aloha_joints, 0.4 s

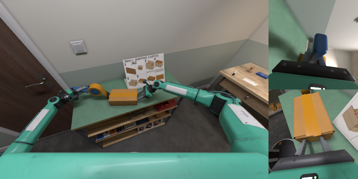R joints 62 33 -86 82 107 -45 -58, 622 -41 56, 1 71 -71, 100 -2 -1, 50. L joints 4 48 -6 87 128 -38 -4, 639 418 132, 77 -63 -14, 0 -21 98, 22. Torso joints 752. Base. Head 0 48. Camera 134 2 691, 67 0 -75, 0 -100 0
[0.062, 0.829, -0.098, 1.522, 2.240, -0.660, -0.063, 0.20, 1.085, 0.584, -1.499, 1.438, 1.861, -0.778, -1.017, 0.45, 0.752, 0.000, 0.000, 0.000, 0.000, 0.838]

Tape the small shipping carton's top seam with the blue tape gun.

[0.060, 0.787, -0.088, 1.488, 2.253, -0.687, -0.096, 0.00, 1.084, 0.581, -1.499, 1.438, 1.861, -0.774, -1.016, 0.45, 0.752, 0.000, 0.000, 0.000, 0.000, 0.838]
